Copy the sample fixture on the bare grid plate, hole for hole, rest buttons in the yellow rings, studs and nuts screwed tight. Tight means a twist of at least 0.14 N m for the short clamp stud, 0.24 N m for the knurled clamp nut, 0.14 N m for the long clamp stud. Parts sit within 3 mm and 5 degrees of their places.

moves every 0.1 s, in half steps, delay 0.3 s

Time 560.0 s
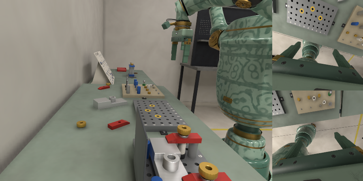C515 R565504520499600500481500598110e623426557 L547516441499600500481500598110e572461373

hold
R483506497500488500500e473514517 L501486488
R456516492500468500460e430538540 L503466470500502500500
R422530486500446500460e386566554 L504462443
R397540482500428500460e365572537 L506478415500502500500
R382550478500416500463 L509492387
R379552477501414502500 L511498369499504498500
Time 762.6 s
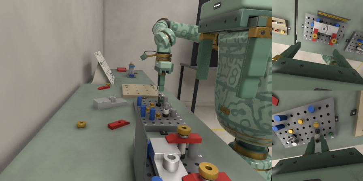C515 R530550435500600499491501600018e536474505 L534516317500600500490500599110e593477278

R502526499
R502512499
hold
hold
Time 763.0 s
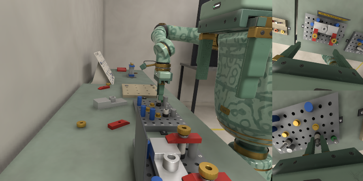C515 R530559435500600499491501600018e535481504 L534516317500600500490500599110e593477278

R500500500500500500510
hold
hold
hold
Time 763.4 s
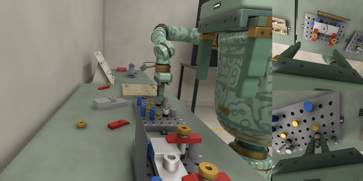C515 R530560435500600499491501600024e535482504 L534516317500600500490500599110e593477278

R501484502
R501456502
R500432500500492500500
R498420501500480500500
R484432503499452498540
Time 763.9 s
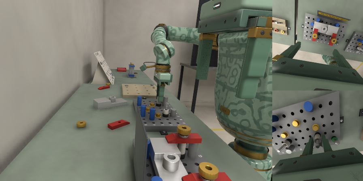C515 R530559435500600499491501600028e535481504 L534516317500600500490500599110e593477278

R461456505499420498540
R442482508501396497528
R433502507501388497500
R431514508500386500500
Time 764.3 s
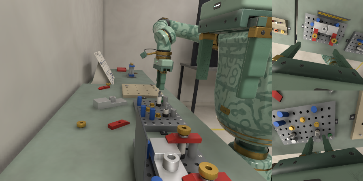C515 R529545436500600499474501597046e537473506 L534516316500600500490500599110e593477278

R434518509498388501500
R434518509498388501500
R433516507500388500500
R433516507501390502500
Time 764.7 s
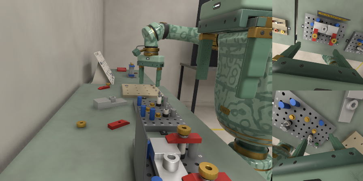C515 R515543437502600499414502550074e536480506 L534516316500600500490500599110e593477278

R431518508499386503500
R431518508498386501500
R431518508498388501500
R433518507499390503500
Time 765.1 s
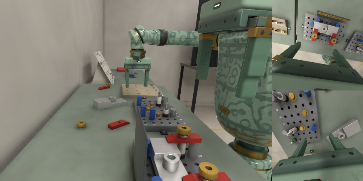C515 R501546439502600500404502472074e534490502 L534516317500600500490500599110e593477278

R431518508499388503500
R433520507499386503500
R435524507497386504500
R447532505497396504500
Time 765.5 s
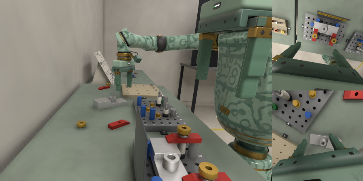C515 R487550441502600500454501411074e532499496 L534516317500600500490500599110e593477278

R464538504499412503500
R481530502499440503500
R494516501499472503500
R498504501501492502500
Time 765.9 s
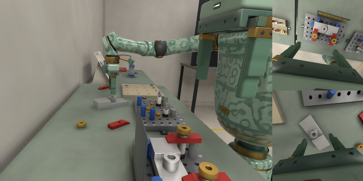C515 R473555442501600499532498405074e531505486 L534516316500600500490500599110e593477278

hold
hold
hold
R500518500499502503500
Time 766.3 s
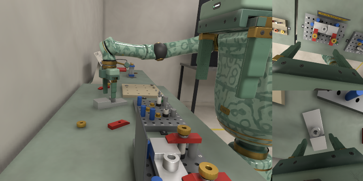C515 R471559443501600499557498418074e531508483 L534516317500600500490500599110e593477278

R498536501
R498546501
R498542501
R500534500
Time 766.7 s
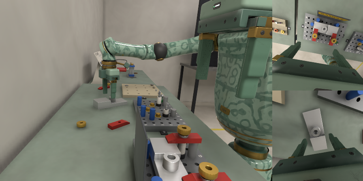C515 R471561443500600499556499417074e531509483 L534516317500600500490500599110e593477278

R502520499
R502510499
hold
hold
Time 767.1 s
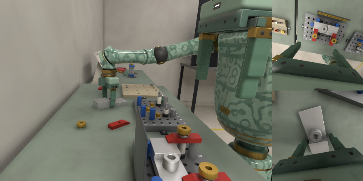C515 R470570443500600499556499417074e532513481 L534516317500600500490500599110e593477278

R500498500500500500460
R500498500500500500460
R502498499500500500460
R502498499500500500490
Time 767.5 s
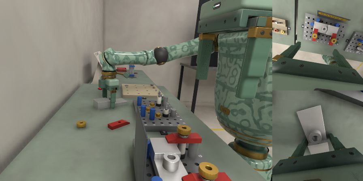C515 R470571443499600499556499417074e532513481 L534516317500600500490500599110e593477278

R500498500500500500490
R500498500500500500490
hold
hold
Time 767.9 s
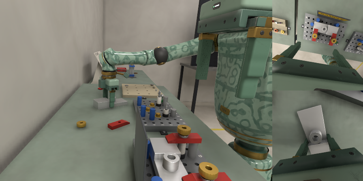C515 R470571443500600499556499417058e532513481 L534516317500600500490500599110e593477278

hold
R503498501
hold
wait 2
R500472500
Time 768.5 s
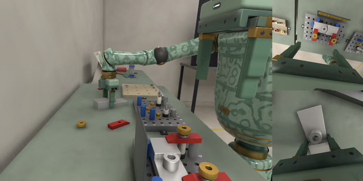C515 R470571443499600499556499417058e532513481 L534516316500600500490500599110e593477278

R500444500500502500500
R502418499500512500500
R512408497500528500500
R535420486498554501500
R561444474498580501500e501468544
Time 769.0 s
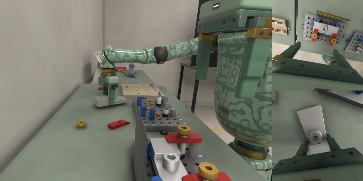C515 R470566443500600499556499417058e532511482 L534516317500600500490500599110e593477278

R580470464500596500500e504472542
R591480459499602498500e503472534
R597486457499604498500e501470526
R597488457499604498500e499464516
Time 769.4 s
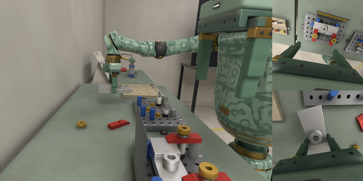C515 R477552440499600498522498402058e531505489 L534516317500600500490500599110e593477278

R599488456499606498500
R598488458499606498500
R590494462498598496500
R580504464498588496500
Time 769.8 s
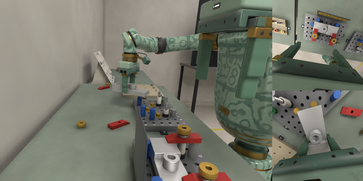C515 R496550431498600499450498414058e532499495 L534516317500600500490500599110e593477278

R555516476501568497500
R533522486501550497500
R514514493499528498500
R505502497
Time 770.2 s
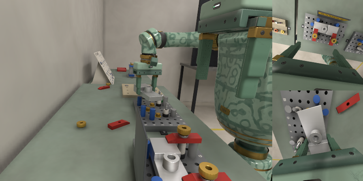C515 R514550423499600499405499468058e531492494 L534516317500600500490500599110e593477278

hold
hold
R501496502
R500496504
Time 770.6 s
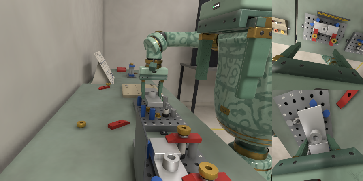C515 R518554421501600499400501491058e530492492 L534516317500600500490500599110e593477278

R500498504501500502500
R501502502
R503506501
R503506501
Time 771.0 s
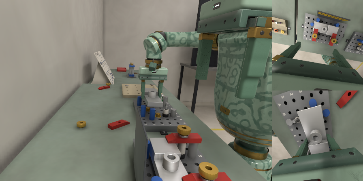C515 R518554422501600499400500491058e531492493 L534516317500600500490500599110e593477278

R503506501
R500506500
R500506500
R502506499
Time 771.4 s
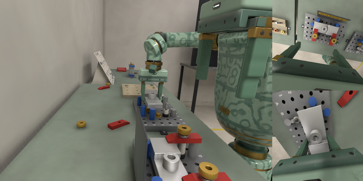C515 R518556422500600499400500491058e531493493 L534516317500600500490500599110e593477278

R502506499
R503506501
R503506501
R503506501
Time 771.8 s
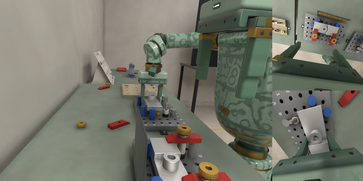C515 R518558422500600499400500491058e531495493 L534516317500600500490500599110e593477278

R500504500
R500504500
R502504499
R501500497
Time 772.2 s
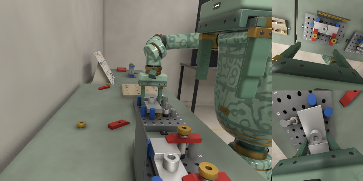C515 R518561422500600499400500491058e531496492 L534516317500600500490500599110e593477278

R499498498
R500498500
hold
R502498499
